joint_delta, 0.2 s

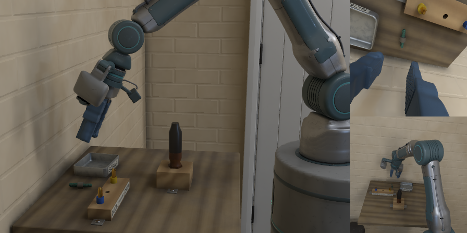R joints -42 27 97 1 31 22, 520 436 136, 30 27 -91, -35 92 16, 40. Torso joints 126. Camera -118 1258 449, 43 -87 -25, -90 -44 0

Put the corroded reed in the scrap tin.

R500537547498375468500
